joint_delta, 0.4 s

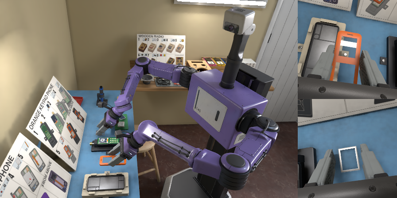R joints 90 61 76 111 23 82 61, 583 -303 27, 57 -23 -79, -38 -92 0, 48. L joints 94 24 84 95 38 69 41, 615 -22 107, 63 -27 -73, -39 -92 1, 47. Torso joints 658. Base. Camera 829 585 848, -43 -71 -56, -87 48 7

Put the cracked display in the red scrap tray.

R567417525502508617479500 L503500502500504502497491 T497 B500500500
